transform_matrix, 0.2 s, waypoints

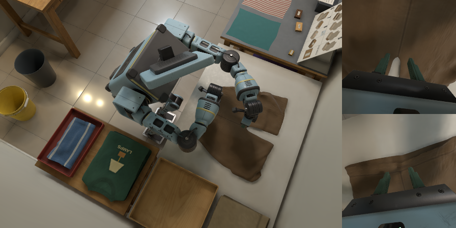R 421 17 70, 1 0 -100, -1 100 0, 50. L 637 17 74, 1 -1 -100, -1 100 -1, 49. Base. Camera 556 -629 1543, -21 31 -93, 88 47 -4
right matrix: -1.000 -0.013 0.009 0.421 -0.013 1.000 -0.003 0.017 -0.009 -0.003 -1.000 0.070; gripper: 0.050
left matrix: -1.000 -0.007 0.009 0.637 -0.007 1.000 -0.006 0.017 -0.009 -0.006 -1.000 0.074; gripper: 0.049
base: 0.000 0.000 0.000

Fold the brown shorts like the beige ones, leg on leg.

right matrix: -1.000 -0.013 0.009 0.423 -0.013 1.000 -0.002 0.016 -0.009 -0.002 -1.000 0.058
left matrix: -1.000 -0.007 0.008 0.639 -0.007 1.000 -0.005 0.017 -0.008 -0.006 -1.000 0.061
